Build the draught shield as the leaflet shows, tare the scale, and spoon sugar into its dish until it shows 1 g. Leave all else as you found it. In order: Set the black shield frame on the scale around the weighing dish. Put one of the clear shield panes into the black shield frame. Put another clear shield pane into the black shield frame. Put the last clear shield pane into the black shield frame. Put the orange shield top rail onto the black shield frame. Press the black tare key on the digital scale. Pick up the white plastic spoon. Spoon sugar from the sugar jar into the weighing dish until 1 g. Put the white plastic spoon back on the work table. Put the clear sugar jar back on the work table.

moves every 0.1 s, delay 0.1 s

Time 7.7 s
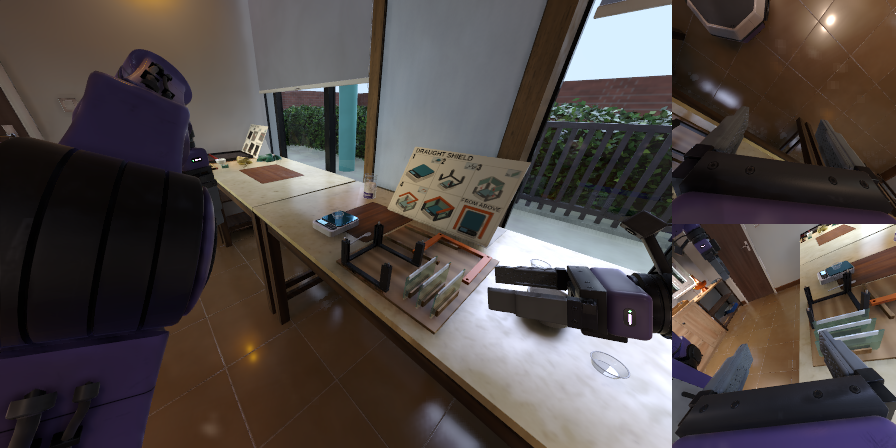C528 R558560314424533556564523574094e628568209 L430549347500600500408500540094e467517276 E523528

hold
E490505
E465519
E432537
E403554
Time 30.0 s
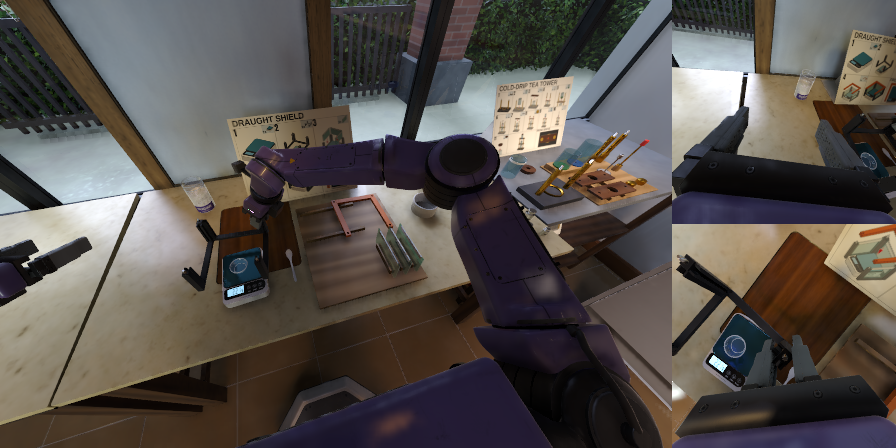C549 R444618354463591518544500590025e544552319 L359592316494542590600500506094e423512251 E484549

R495505501
hold
hold
hold
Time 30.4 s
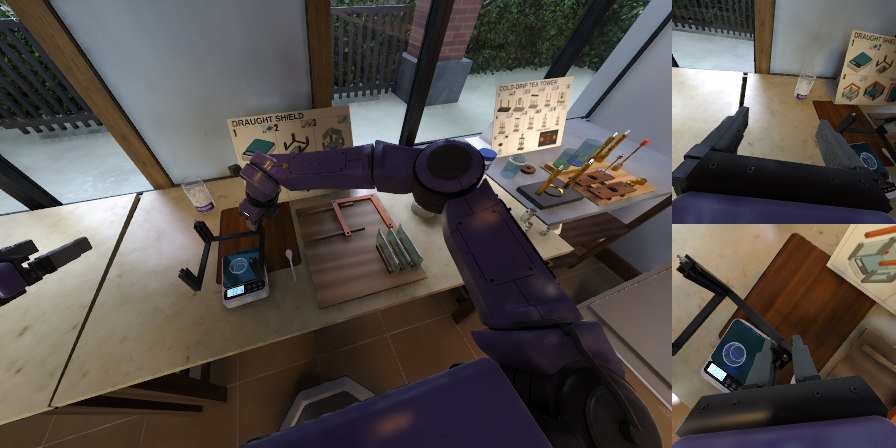C549 R441620355463591519545500589025e540554319 L359592316495542590600500506094e422512251 E484549

R500500500499500501500
hold
hold
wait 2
R501502500500496500500
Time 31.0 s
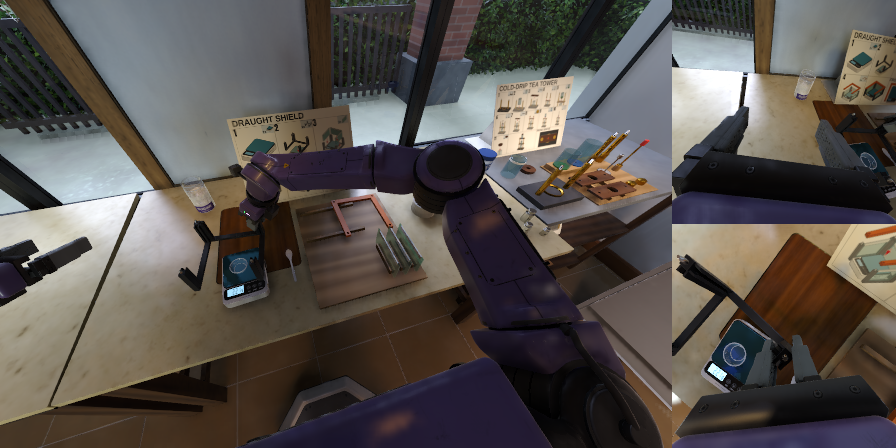C549 R441621355462591518545501589025e540554319 L359592316495542590600500506094e422512251 E484549

R502506500500492501500
R502511499500490501500
R502517499500490501500
R501524499500493501500
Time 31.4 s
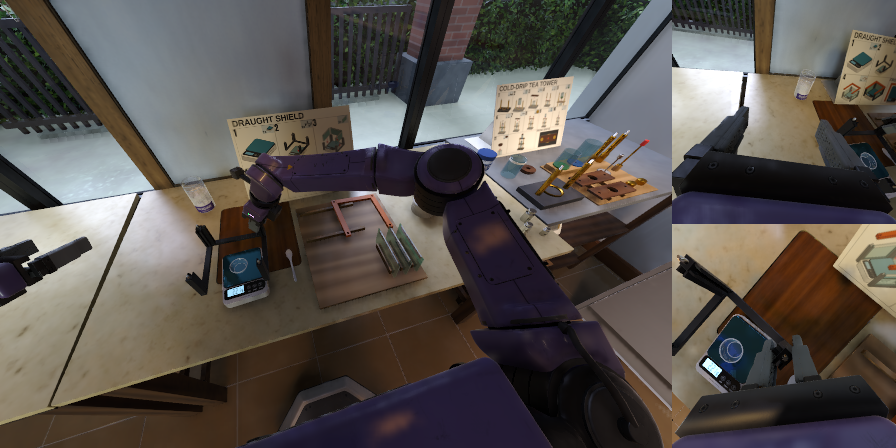C549 R442623355460591515537500593025e541556320 L359592316495542590600500506094e422512251 E484549

R501530500
R501530500
R501525500
R500519499
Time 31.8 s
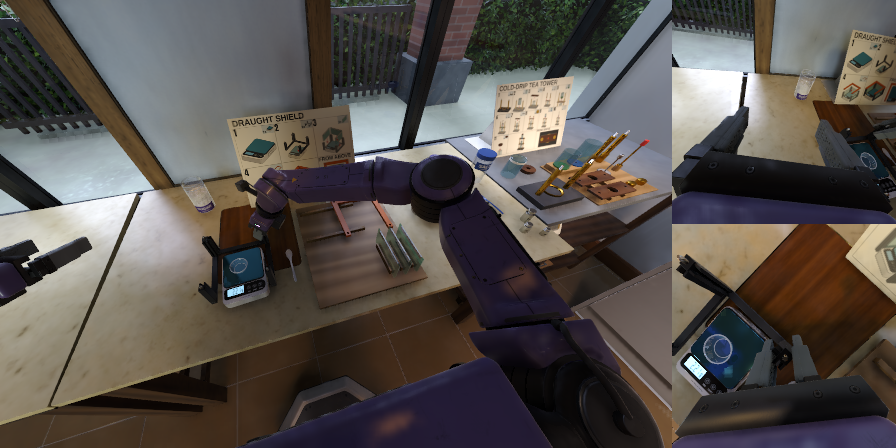C549 R442633355459590514533500595025e541561321 L359592316495542590600500506094e422512251 E484549

R500512500
R500507499
hold
hold
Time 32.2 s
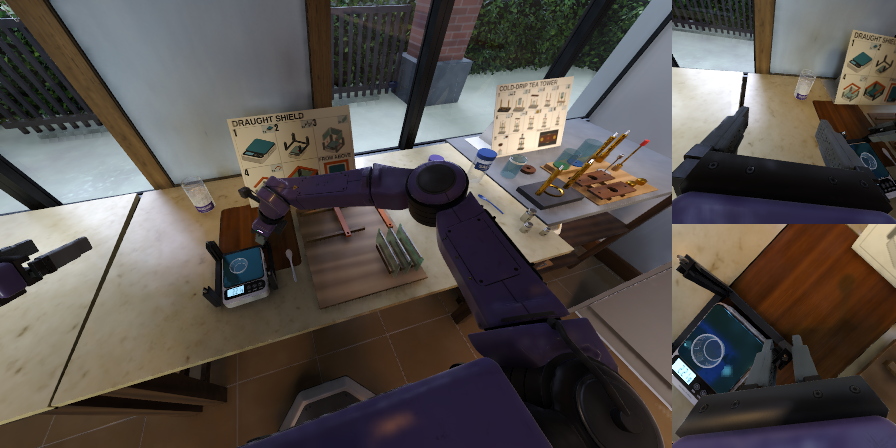C549 R442638355459590514533500595025e541564322 L359592316495542590600500506094e422512251 E484549

hold
R500500500500500500514
hold
hold
hold
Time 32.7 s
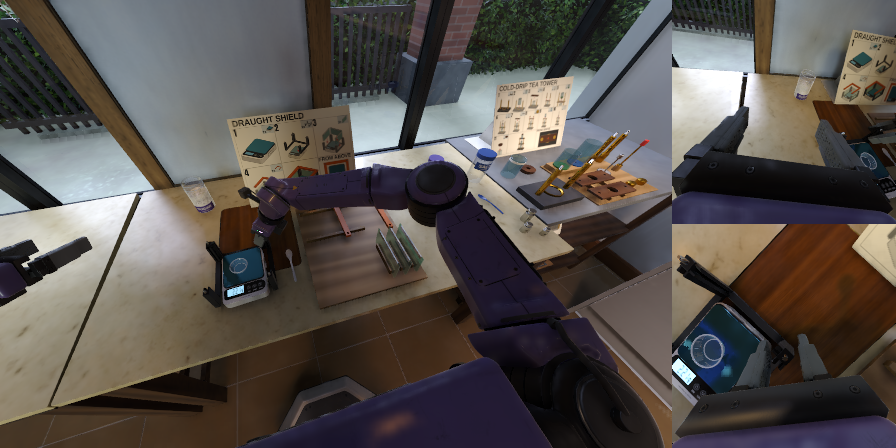C549 R442638355459590514533500595039e541564322 L359592316495542590600500506094e422512251 E484549

R501499499
R504491498
R509480497
R516465495
R524456493500501500500
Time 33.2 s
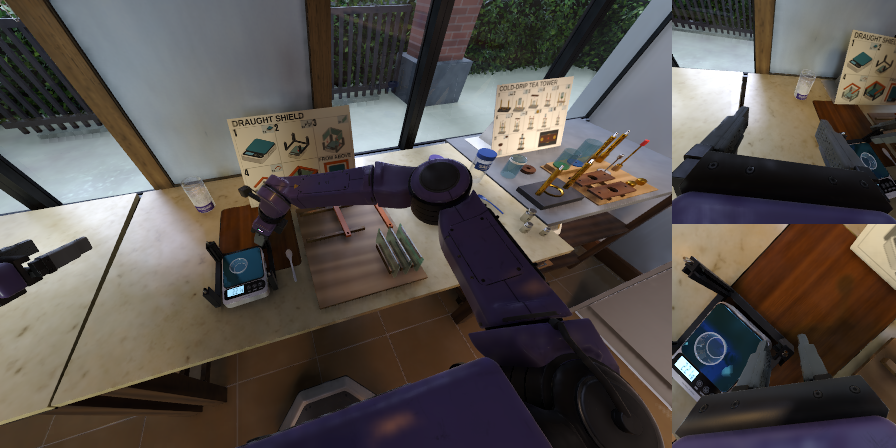C549 R443635354459590514533500595039e542563322 L359592316495542590600499506094e422512251 E484549

R538455489500506500500
R553461486500513499495
R566473484499519499500
R574484483499523499493
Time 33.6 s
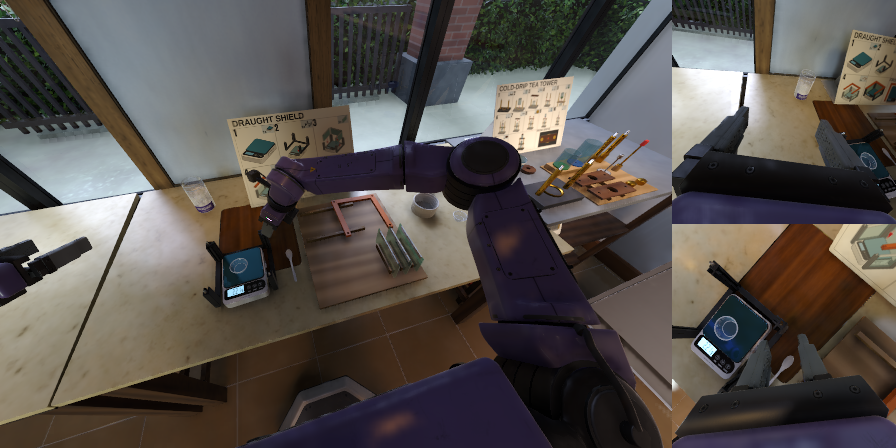C549 R455621351460590517539500592039e556552320 L359592316495542590600499506094e422512251 E484549

R577492483499525499500
R578495483499526499500
R578495482499527499497
R578495482499527499494
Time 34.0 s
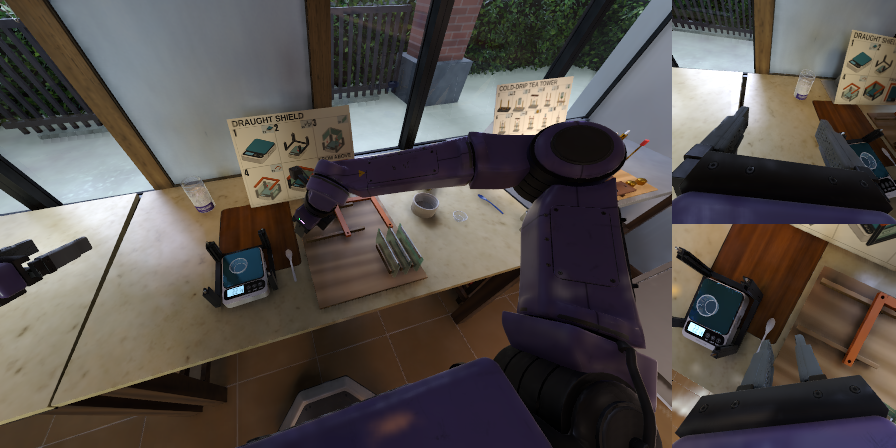C549 R480616345466590527563500578032e578545314 L359592316495542590600499506094e422512251 E484549

R579495482499527499500
R579495482500527499497
R579497482500526499500
R576501484499525499500
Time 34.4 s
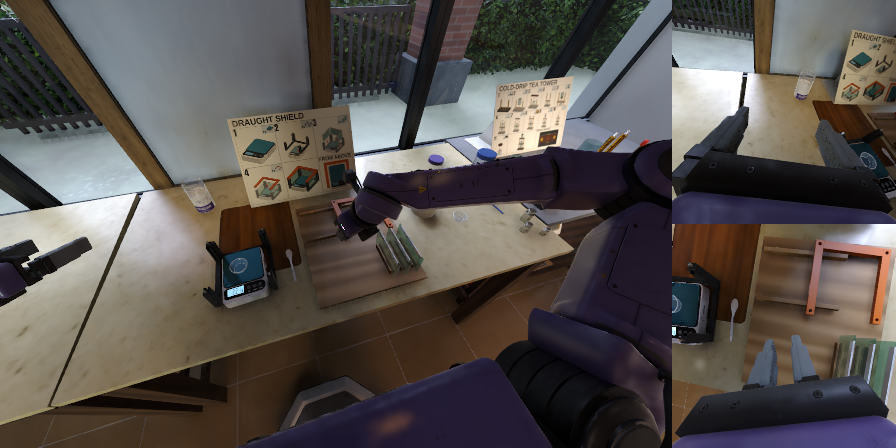C549 R508614339476590536584501554023e600546301 L359592316495542590600499506094e422512251 E484549

R566510489499520499500
R553519495499514499500
R536523500
R523521503499504498500
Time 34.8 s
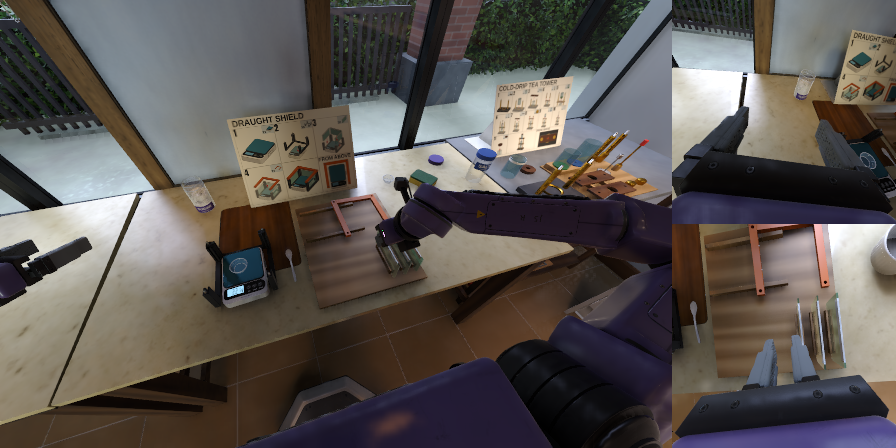C549 R531616335485590541595501532023e618561286 L359592316495542590600500506094e422512251 E484549

R512513503
hold
R502502500
hold
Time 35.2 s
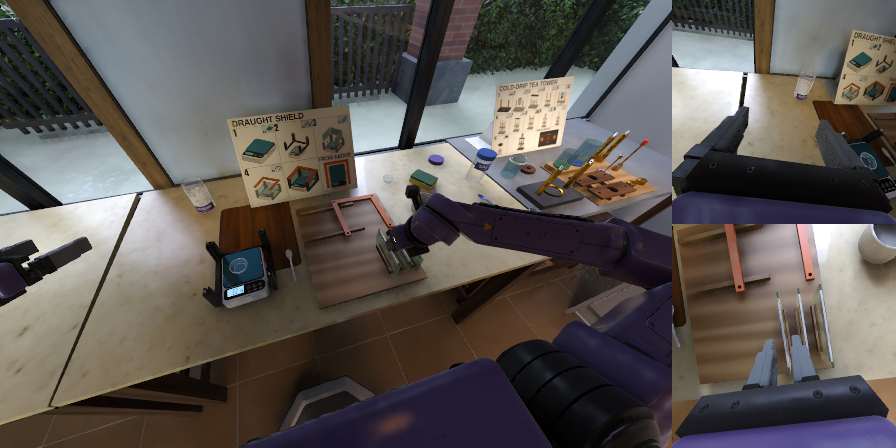C549 R537621336488591540596500529023e621567282 L359592316495542590600500506094e422512251 E484549

hold
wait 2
R498509504
R497519508501501500500
R496527512
